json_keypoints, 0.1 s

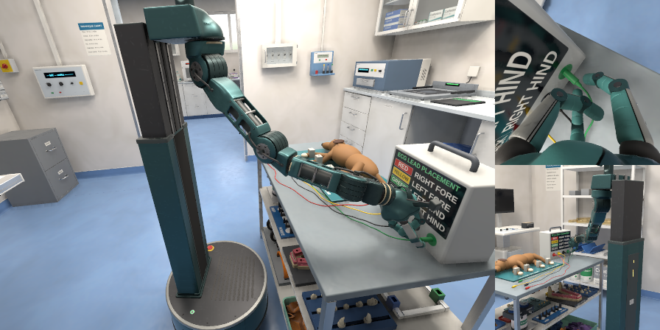R 685 -322 53, 57 -17 -80, -82 -19 -54, 28, tips 0 30 106, 16 9 152, -16 9 152. Base. Camera 266 -830 518, -8 91 -42, 100 6 -5
{"arm": {"points": [616.2, -301.4, 149.1, 704.3, -317.8, 65.8, 665.2, -326.8, 39.9], "thumb": [0.0, 29.7, 106.4], "index": [16.0, 9.2, 152.3], "middle": [-15.8, 9.1, 152.3]}, "base": [0.0, 0.0, 0.000]}

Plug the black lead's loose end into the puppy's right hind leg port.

{"arm": {"points": [612.5, -302.6, 150.9, 700.7, -319.1, 67.8, 661.8, -326.9, 41.7], "thumb": [0.0, 29.6, 106.9], "index": [15.6, 9.1, 152.2], "middle": [-16.1, 8.9, 152.1]}, "base": [0.1, 0.0, 0.000]}
